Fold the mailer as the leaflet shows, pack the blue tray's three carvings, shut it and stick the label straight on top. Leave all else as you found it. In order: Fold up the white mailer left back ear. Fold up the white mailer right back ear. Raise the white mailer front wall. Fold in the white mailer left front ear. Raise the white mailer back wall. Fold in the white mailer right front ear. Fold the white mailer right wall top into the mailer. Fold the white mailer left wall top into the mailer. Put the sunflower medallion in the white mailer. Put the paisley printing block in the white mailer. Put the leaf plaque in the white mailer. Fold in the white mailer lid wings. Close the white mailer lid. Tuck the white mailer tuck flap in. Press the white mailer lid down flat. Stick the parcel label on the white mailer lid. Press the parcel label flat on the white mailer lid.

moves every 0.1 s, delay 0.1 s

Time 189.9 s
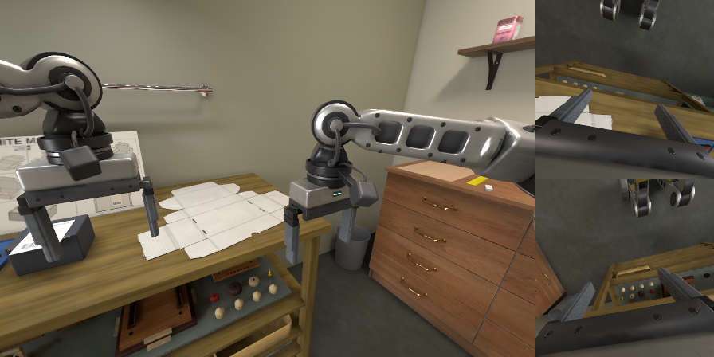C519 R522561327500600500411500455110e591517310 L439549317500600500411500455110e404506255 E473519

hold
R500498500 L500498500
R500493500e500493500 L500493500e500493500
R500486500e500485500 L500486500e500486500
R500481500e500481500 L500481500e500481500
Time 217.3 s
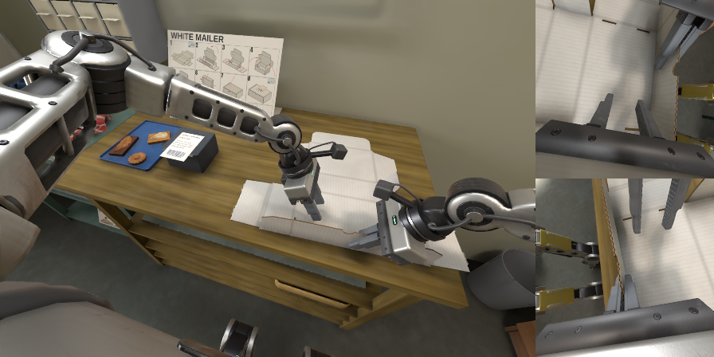C548 R544608300452586514525499597002e620532247 L528603318543588481474492404040e438525325 E517548

L480473494495484505500e482471494
L476480493495484505500
L472487493495484505500
L468493493495484505500
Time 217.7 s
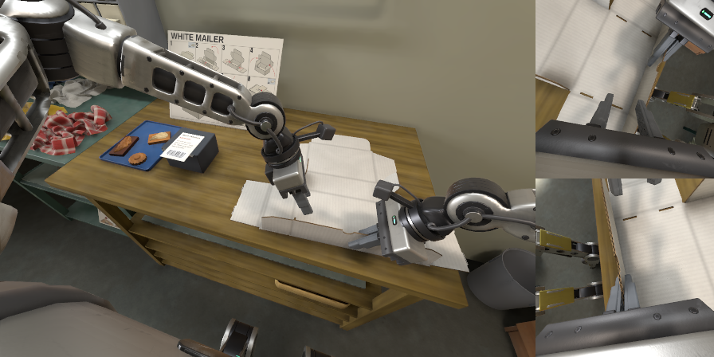C548 R544608300452586514525499597002e620532247 L517593315541590486500484401040e429514321 E517548

L466497492495484505500
L465499492495484505500
L467501492495485505500
L473508494495485505500e476508491
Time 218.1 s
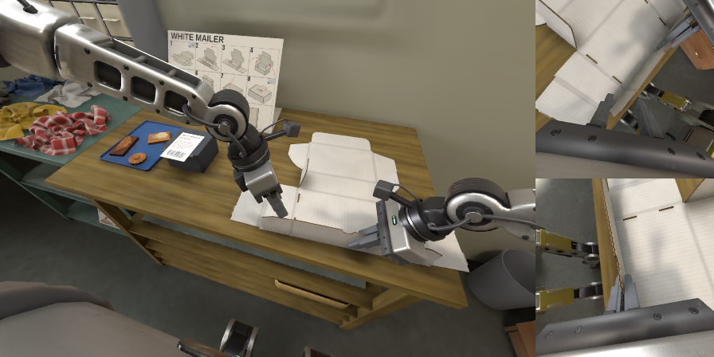C548 R544608300452586514525499597002e620532247 L502592312538592489525478406040e416511316 E517548

L481516496496484505500e482518496
L489526498496484505500e497521503
L497531503495484504500
L505522519494484503500
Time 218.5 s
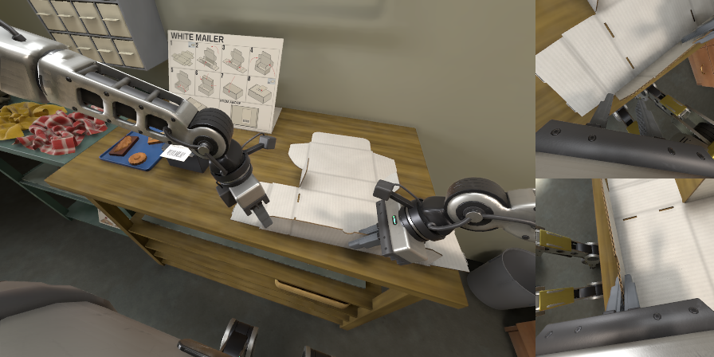C548 R544608300452586514525499597002e620532247 L496602311534594491549475417040e413519317 E517548

L511508532494483502500
L519501530494483502500
L525501520494483502500
L530500507495483501500
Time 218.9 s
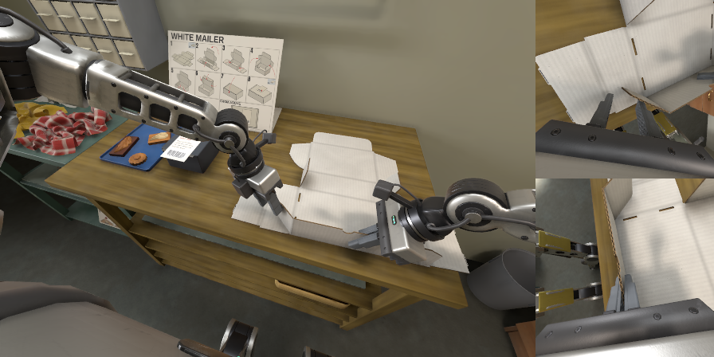C548 R544608300452586514526499597002e620532247 L504605322533594491569469435040e422521320 E517548

L532500497495483501500e533496509
L529500490494483501500e530493506
Re499502502 L524501484494483501500e525495504
L517501479495485502500
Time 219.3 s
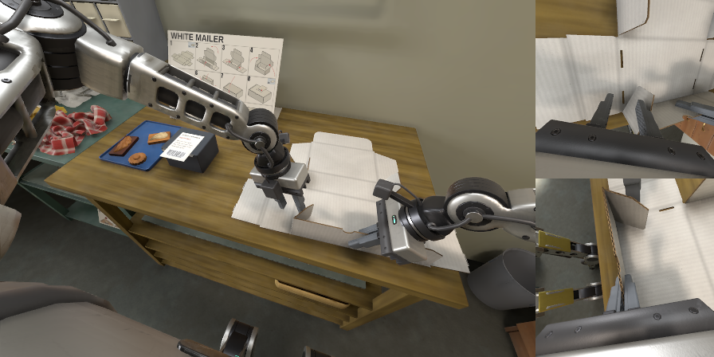C548 R544607300452586514526499597002e620532247 L516604318533594491584466458040e434519323 E517548

L513500477496487501500
L507500484497491500500
L502501497498494502500
L503503521499496507500
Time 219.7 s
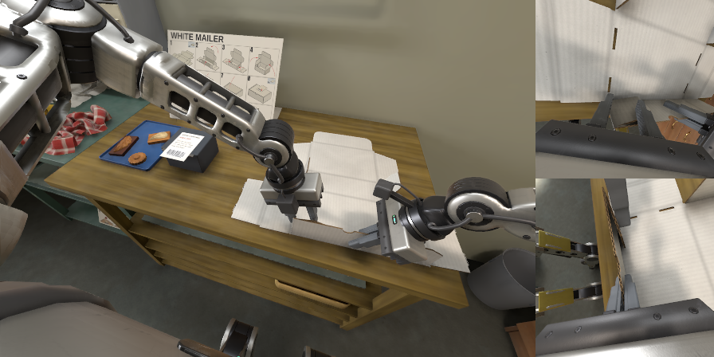C548 R544607300452586514526498597002e620531247 L520604312532594492590467472040e439517324 E517548

L505505543500498513500
L506506551501499516500
L506506551501499516500
L506506550500500514500
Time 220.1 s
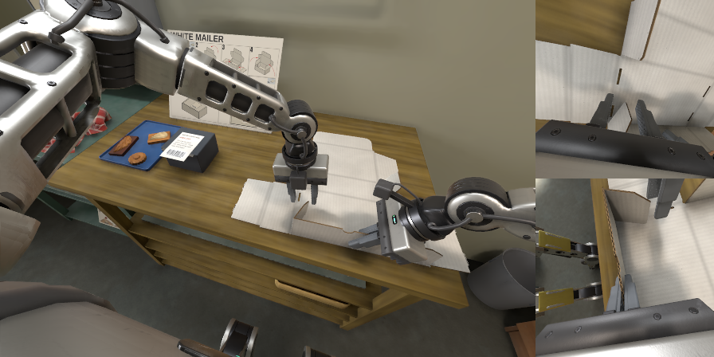C548 R544607300452586514526499597002e620531247 L522607332511599493596488474040e452521324 E517548

L507505549498500511500
L506505541497499508500
L505505532497500505500
L505505529498500503500
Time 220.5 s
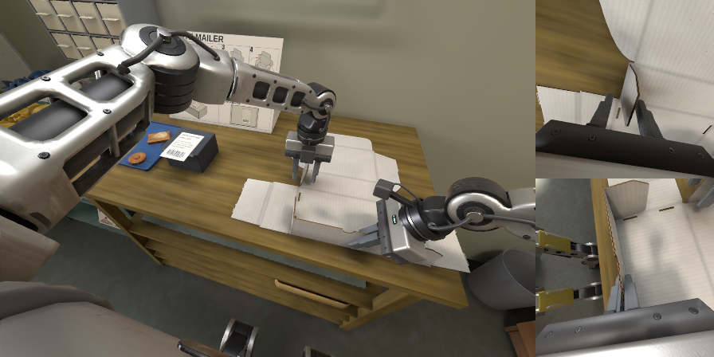C548 R544607300452586514526499597002e620531247 L525608350498599489597499474040e467530322 E517548

L505505524498500502500
L503503513
hold
L499500502
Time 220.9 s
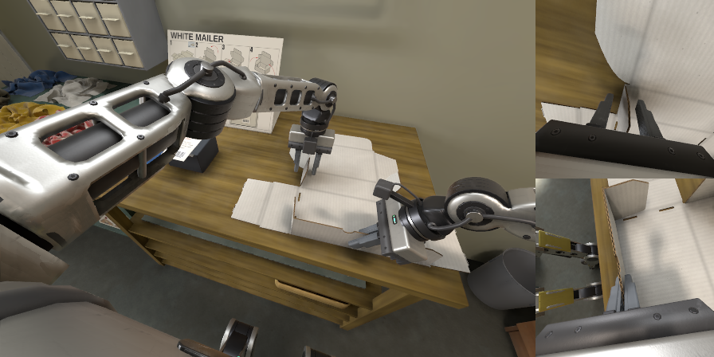C548 R544607300452586514526499597002e620531247 L527610356496599486597500474040e475535319 E517548

R500507497
L500500502500500500460
L499500502
L498501502
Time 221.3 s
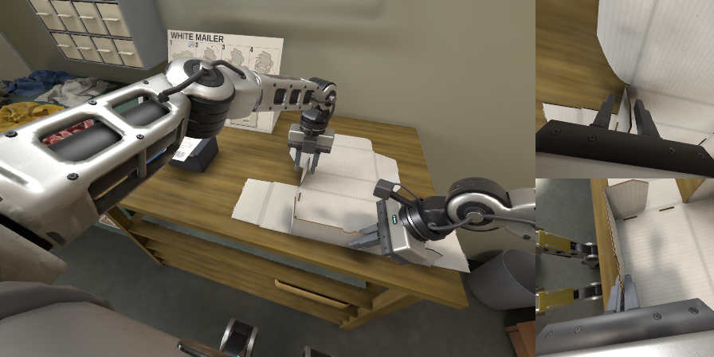C548 R544607300452586514526499597002e620531247 L526609356496599487597500474004e475535319 E517548

L498501502
L498500502502499500500
L498497502508499499500
L498494501514500497500
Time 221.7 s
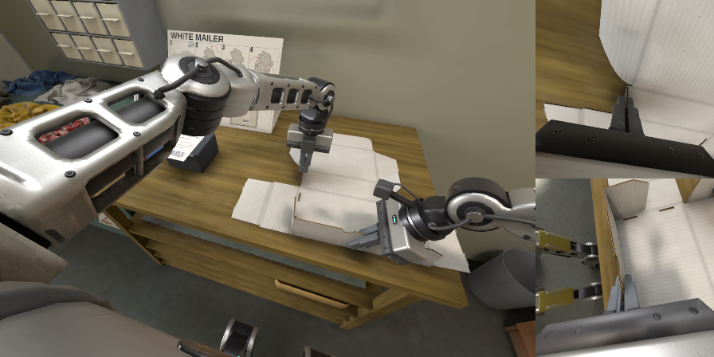C548 R544607300452586514526498597002e620531247 L525609356498600491597500475002e471532321 E517548

L498493500517500496500
L498492499519500495500
L498492498520500495500
L497492497520500496500
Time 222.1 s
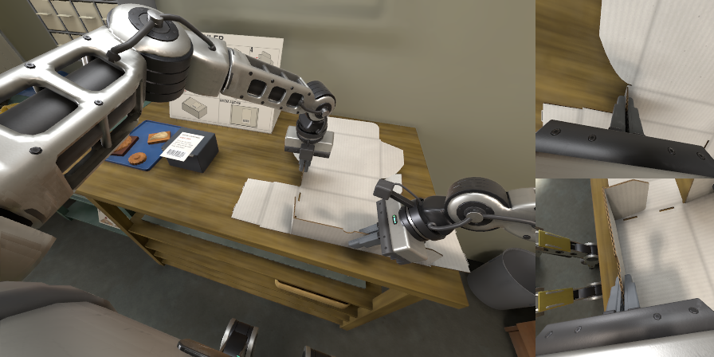C548 R545607300452586514526498597002e620531247 L525606354505598518597500475002e461520323 E517548

L497493497519500496500e490481499
L498493497519500495500e488493501
L499495498513500496500e491498501
L500497501506500499500e497499500
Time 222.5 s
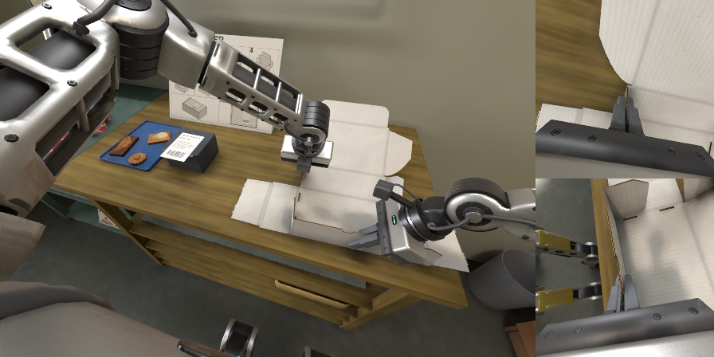C548 R545607300452586514525498597002e620532247 L524603352511591541597500475002e457515323 E517548

hold
hold
L499498499510500498507e499499500
L498496496517500496500e494506502
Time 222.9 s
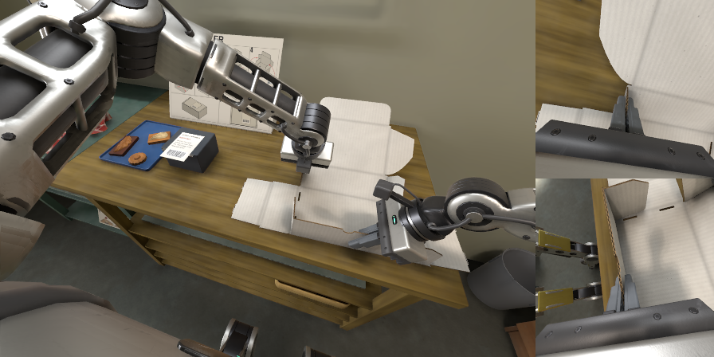C548 R544607300452586514526498597002e620532247 L524602351512588546597500475002e457515323 E517548

L498496495519500495500
L498496494518500495507
L497498488514500497500
L496501483508500499500
